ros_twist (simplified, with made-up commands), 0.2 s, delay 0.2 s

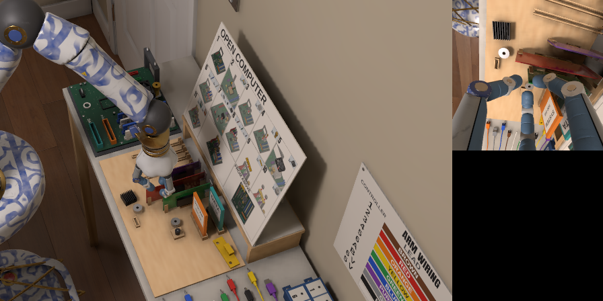R 461 -143 107, 4 1 -100, 96 -28 3, 18, tips 0 -17 146, 15 8 146, -15 8 147. Base. Camera 121 -1083 1516, 29 55 -78, 91 -40 6

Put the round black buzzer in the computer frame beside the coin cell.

twist: {linear: {x: 0.021, y: -0.122, z: -0.105}, angular: {x: 0.01, y: 0.06, z: -0.08}}
gripper: {position: 0.018}
thumb: {thumb_x: 0.000, thumb_y: 0.000, thumb_z: 0.000}
index: {index_x: 0.000, index_y: 0.000, index_z: 0.000}
middle: {middle_x: 0.000, middle_y: 0.000, middle_z: 0.000}
cmd_vel: {linear: {x: 0.000, y: 0.000}, angular: {z: 0.00}}
